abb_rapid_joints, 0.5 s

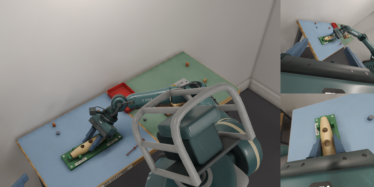R joints 78 26 -88 84 -67 46 -47, 504 54 36, 0 76 -65, 100 0 0, 35. L joints 9 54 40 109 -68 93 -6, 389 376 247, 54 -76 -38, -63 -65 41, 110. Torso joints 266. Base. Camera -238 386 1087, 56 -45 -70, -63 -78 0
T_ROB_R: MoveAbsJ [78.0,26.3,-88.4,84.5,-66.7,45.7,-47.0], vmax, fine, tool0;
T_ROB_R: g_MoveTo 35.1;
T_ROB_L: MoveAbsJ [9.5,54.0,40.4,109.2,-67.6,93.0,-6.3], vmax, fine, tool0;
T_ROB_L: g_MoveTo 110.0;
Set_torso [265.6];
Set_base [0.0,0.0,0.0];

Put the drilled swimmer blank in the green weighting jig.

T_ROB_R: MoveAbsJ [77.7,26.2,-88.4,84.3,-66.9,45.5,-47.2], vmax, fine, tool0;
T_ROB_R: g_MoveTo 0.7;
